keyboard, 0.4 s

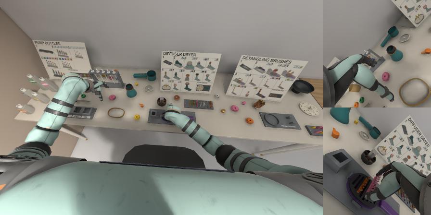R 51 652 343, 0 100 0, 9 0 100, 36, tips 13 6 105, 13 73 105, 5 37 59. L -348 520 410, 0 100 -1, -8 -1 -100, 81, tips 13 10 103, 18 -89 104, 3 -89 105. Base. Camera 722, 0 86 51, 100 0 0

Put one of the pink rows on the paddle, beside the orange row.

R> f2 s1 x15
